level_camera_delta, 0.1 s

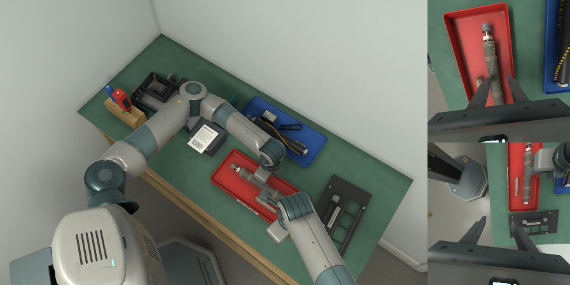R 138 1032 200, 0 100 0, 76 0 65, 72. L 119 1230 440, 0 100 0, 61 0 80, 49. Base. Camera 1297, -6 89 44, 100 7 0

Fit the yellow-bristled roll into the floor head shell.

R500500500 L516467554500500500500 B500500500
